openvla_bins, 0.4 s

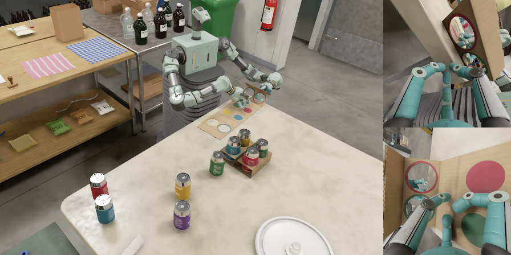R 348 -157 1947, 71 42 57, -66 67 33, 10, tips 0 0 147, 16 10 108, -17 9 108. L 433 -193 2043, -64 60 -47, -8 -67 -74, 10, tips 0 13 147, 11 -7 147, -11 -7 146. Base. Camera 2012, 5 -78 -63

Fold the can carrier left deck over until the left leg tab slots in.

144 115 138 128 128 128 44 128 129 127 128 128 128 128 128 128 127 137 135 127 128 128 18 128 128 128 128 128 128 128 128 128 128 128 128
